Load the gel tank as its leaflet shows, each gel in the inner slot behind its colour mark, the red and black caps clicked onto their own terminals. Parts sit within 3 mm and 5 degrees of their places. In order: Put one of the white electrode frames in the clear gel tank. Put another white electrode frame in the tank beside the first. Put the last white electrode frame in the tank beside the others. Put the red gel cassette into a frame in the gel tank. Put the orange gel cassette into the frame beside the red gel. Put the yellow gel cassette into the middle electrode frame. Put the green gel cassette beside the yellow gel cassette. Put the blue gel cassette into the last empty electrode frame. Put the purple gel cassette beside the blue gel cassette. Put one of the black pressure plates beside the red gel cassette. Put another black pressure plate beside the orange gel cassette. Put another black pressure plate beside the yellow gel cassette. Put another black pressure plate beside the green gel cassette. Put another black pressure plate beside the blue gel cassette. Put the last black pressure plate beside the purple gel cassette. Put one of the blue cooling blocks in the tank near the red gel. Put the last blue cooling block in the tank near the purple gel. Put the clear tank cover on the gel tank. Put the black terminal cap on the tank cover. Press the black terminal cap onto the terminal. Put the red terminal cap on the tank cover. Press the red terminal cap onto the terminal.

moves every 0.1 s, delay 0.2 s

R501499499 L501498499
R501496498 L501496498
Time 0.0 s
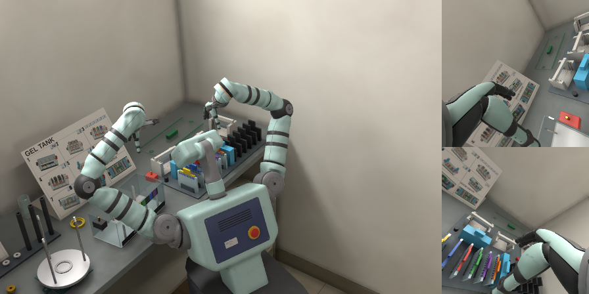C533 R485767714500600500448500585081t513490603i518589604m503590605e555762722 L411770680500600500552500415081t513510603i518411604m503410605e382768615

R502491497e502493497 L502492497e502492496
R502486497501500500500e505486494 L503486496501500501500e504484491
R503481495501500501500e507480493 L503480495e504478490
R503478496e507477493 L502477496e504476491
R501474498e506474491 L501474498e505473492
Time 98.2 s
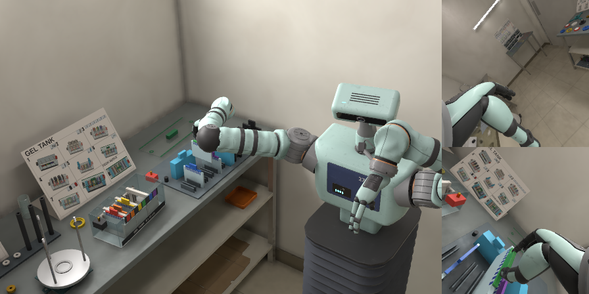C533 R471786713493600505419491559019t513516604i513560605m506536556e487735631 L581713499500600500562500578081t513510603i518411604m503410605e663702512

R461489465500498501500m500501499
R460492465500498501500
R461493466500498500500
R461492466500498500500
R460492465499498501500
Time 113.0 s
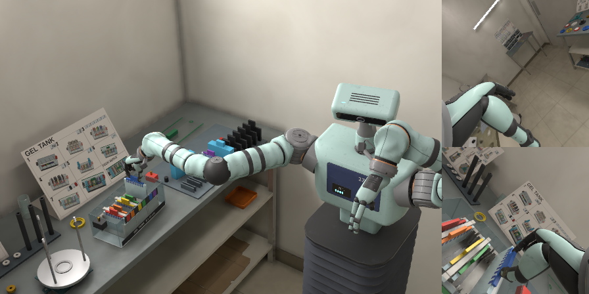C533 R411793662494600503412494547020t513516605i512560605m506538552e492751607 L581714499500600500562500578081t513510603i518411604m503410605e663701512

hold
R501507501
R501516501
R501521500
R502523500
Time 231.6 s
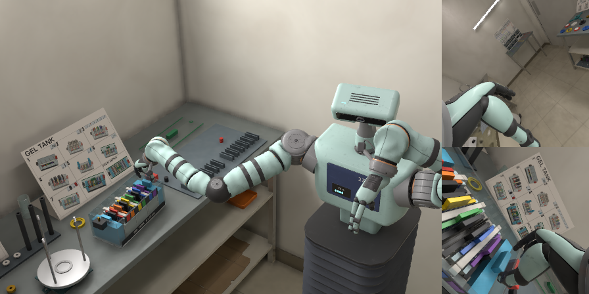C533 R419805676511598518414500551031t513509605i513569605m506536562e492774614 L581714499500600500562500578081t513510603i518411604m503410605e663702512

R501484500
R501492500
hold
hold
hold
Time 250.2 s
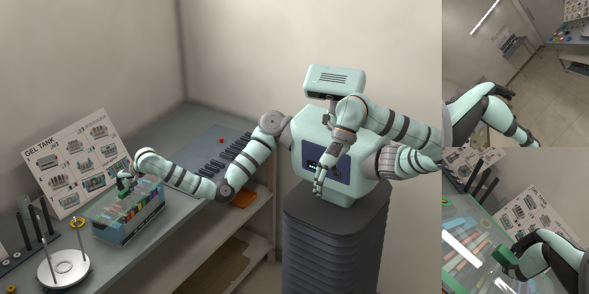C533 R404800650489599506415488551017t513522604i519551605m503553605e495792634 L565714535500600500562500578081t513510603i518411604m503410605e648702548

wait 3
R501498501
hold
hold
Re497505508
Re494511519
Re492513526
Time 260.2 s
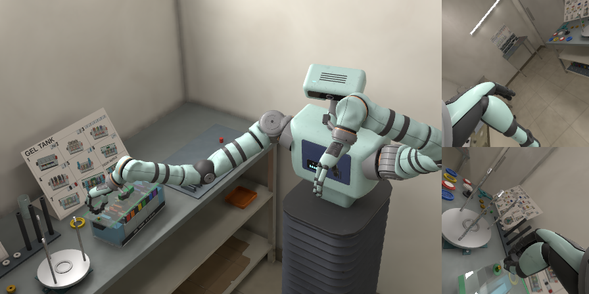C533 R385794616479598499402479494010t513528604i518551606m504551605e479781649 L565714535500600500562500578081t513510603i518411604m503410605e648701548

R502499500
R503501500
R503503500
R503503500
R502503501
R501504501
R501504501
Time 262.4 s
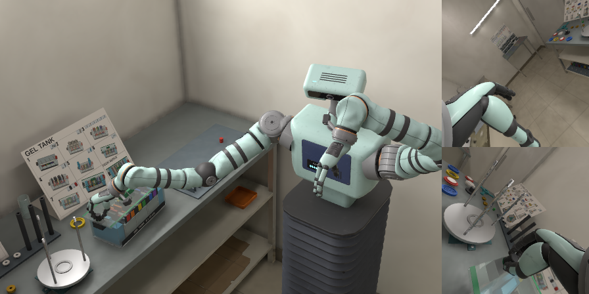C533 R385801615479598499402479494014t513526605i518552605m503552605e480785650 L565714535500600500562500578081t513510603i518411604m503410605e648701548

hold
Rt500496500
Rt500497500
Rt500497500m500501501
hold
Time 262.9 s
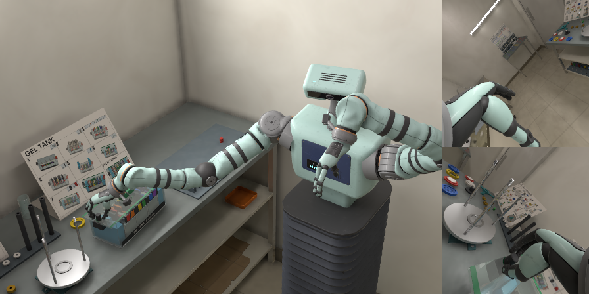C533 R385801616479598499402479494024t513521604i518558605m503557605e480785650 L565714535500600500562500578081t513510603i518411604m503410605e648701548

R501494500
R502484501
R502477502t500501500
R502479502
R502485502
hold
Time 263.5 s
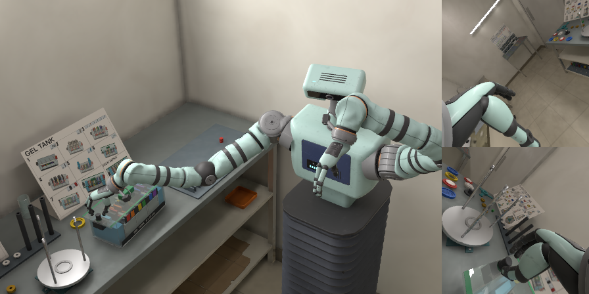C533 R385796616479598499402479494027t513519604i518558605m503558606e480783650 L565714535500600500562500578081t513510603i518411604m503410605e648701548

R501497501
hold
hold
Rt502501500i500502500
Rt519510499i500512501m500508502
Rt538526490i502538495m500525503
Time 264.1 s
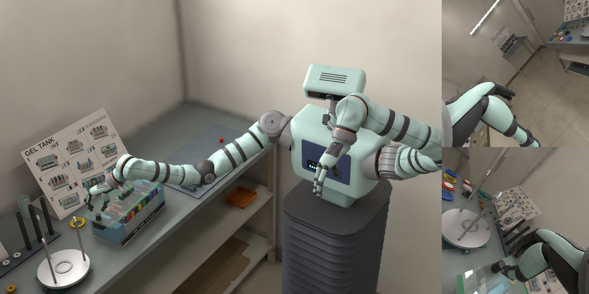C533 R386793616479598499402479494025t513520604i518558605m503558606e479781649 L565714535500600500562500578081t513510603i518411604m503410605e648701548

Rt541542476i504550485m500550494
Rt524551465i504545479m500559481
Rt499546465i503528480m500544479
Rt489529478i501514487
Rt494511491i500504496m500506494
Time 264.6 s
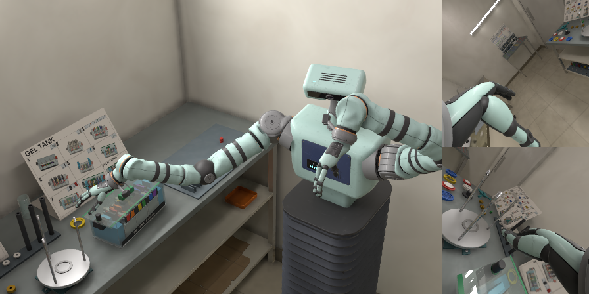C533 R386793616479598499402479494034t561566578i522611591m503615598e479781649 L565714535500600500562500578081t513510603i518411604m503410605e648701548

Rt496498502i496487512m500488508
Rt495485510i492459524m500448517
Rt486473511i493435522m501418494
Rt476464504i496437510m502427465
Rt474466495i499461500m502460459
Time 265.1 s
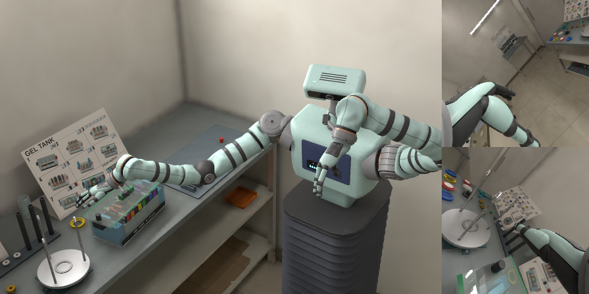C533 R386793616479598499402479494005t547577571i516595601m503595604e479781649 L565714535500600500562500578081t513510603i518411604m503410605e648701548

Rt482477494
Rt489487495i500496499
Rt495495497i500497499m500500497
R501500501
R501504501t499499499i500498499m500500499
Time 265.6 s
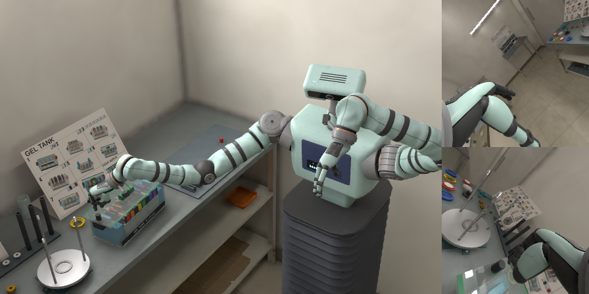C533 R386793616479598499402479494000t520538569i514543606m505537564e479781649 L565714535500600500562500578081t513510603i518411604m503410605e648701548

R502507500
R502508500
R501507501
R501506501i500501501
R502506501
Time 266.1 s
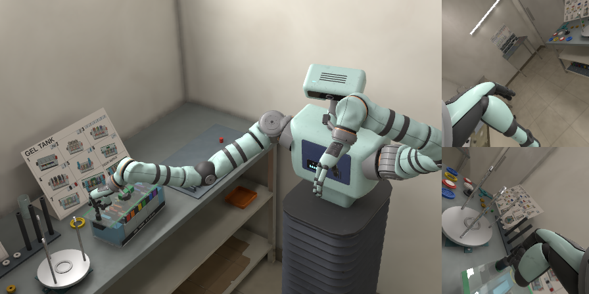C533 R386796616479598499402479494000t518537567i515538604m505537563e480783650 L565714535500600500562500578081t513510603i518411604m503410605e648701548

R502508501500500500500
R500511501i500501500
R499511501i500499500
Ri499500500
Ri499501500
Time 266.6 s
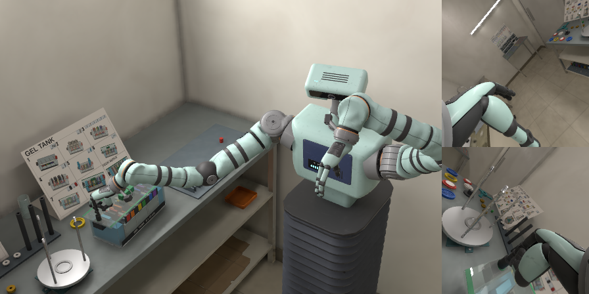C533 R386797616478597498403477495000t518537567i515541605m505537563e480784650 L567714535500600500562500578081t513510603i518411604m503410605e648701548

Ri500499500
hold
Ri500498500
R499506502
R499495502
R499485501i500501500
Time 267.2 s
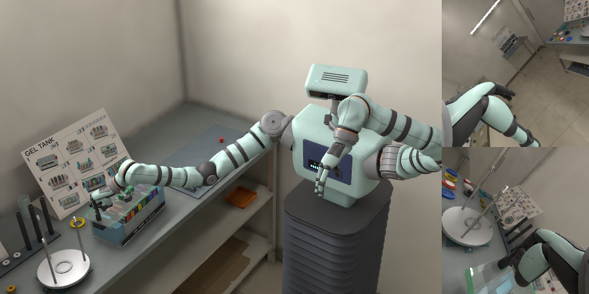C533 R386797616477597498403477495000t518537567i514540605m505537563e480784650 L566714535500600500562500578081t513510603i518411604m503410605e647702548

R501479501i500501500
R503481502
R503488501i500501500
Ri500501500
Ri499502501
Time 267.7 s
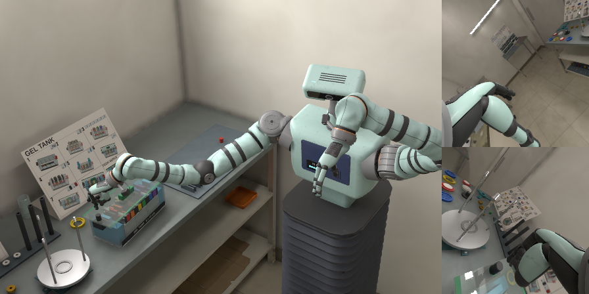C533 R385791616479598499402479495000t518537567i515538604m505537563e479781649 L565713535500600500562500578081t513510603i518411604m503410605e648701548

hold
R501499501i500501501
Ri500501500
Rt499500505i499506502m500500502
Rt498496521i499521504m500502515
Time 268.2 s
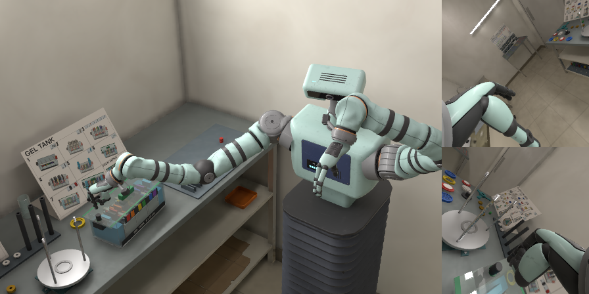C533 R385791616479598499402479495000t518537567i515539604m505537563e479780649 L565714535500600500562500578081t513510603i518411604m503410605e648701548

Rt496477535i500535503m499515532
Rt496457531i502539499m498542539
Rt497459517i504529498m499546528
Rt499471502i504521496m500538511
Rt499487497i502510497m500520500
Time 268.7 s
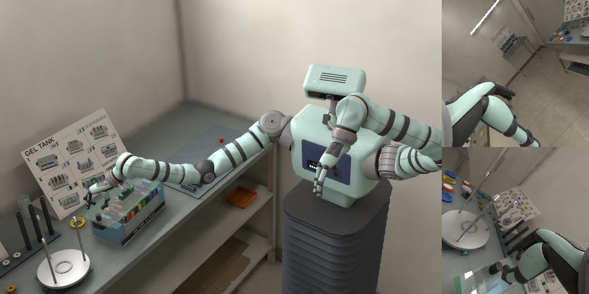C533 R386791616479598499402479494045t514510605i515575608m503560601e479780649 L565714535500600500562500578081t513510603i518411604m503410605e648701548

Rm500509499
hold
Rt500499500
hold
hold
hold
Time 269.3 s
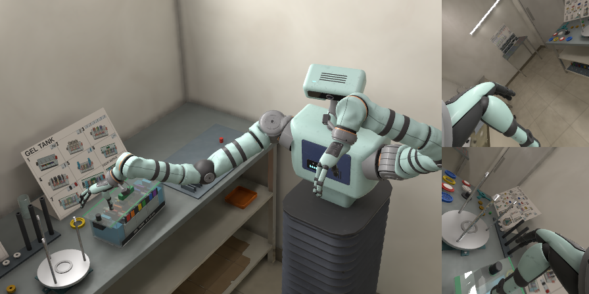C533 R386791616479598499402479494081t513489603i518589604m503590605e479780649 L565714535500600500562500578081t513510603i518411604m503410605e648701548

R503484505t500502501i500496501m500498500
R507472511500501500500t500507501i500489501m500493500
R513477523500504500500t500511501i500484501m500488500
R519488536500507500500t500512500i500487500m500488500e505520509
R523498544500508500500t500512500i500488500m500488500
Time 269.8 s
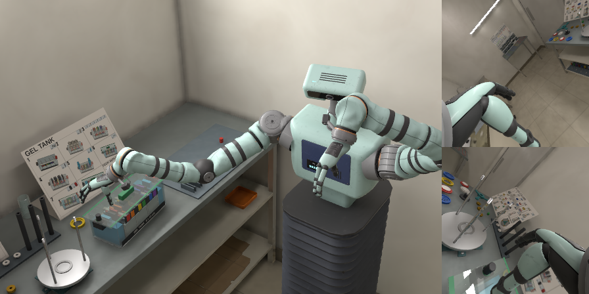C533 R386786618479598499402479495081t513490604i518587605m503589605e479779648 L565714535500600500562500578081t513510603i518411604m503410605e648701548

R524504547500508500500t500512500i500488500m500488500
R524505547501508500500t500513500i500489500m500488500
R524505547501508499500t500512500i500495500m500488500
R524505548501509499500t500504500i500496500m500495500
R525506548501509499500t500503500m500496500
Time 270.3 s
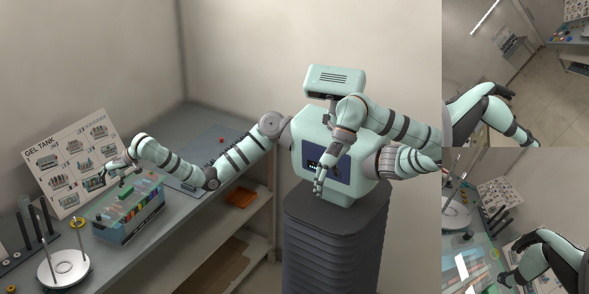C533 R397784642478597501403478509043t513510604i517564605m503568605e484794654 L565713535500600500562500578081t513510603i518411604m503410605e648702548

R525506547500508499500t500499500i500499500m500499500e509517513
R525505547500508499500t500504499i500497499m500497499e509516514
R525505548501509500500t500501500i501500500m500499500
R526505547501509500500t500503500i500498500m500499500
R527505546500508499500t500507499i500496500m500498500
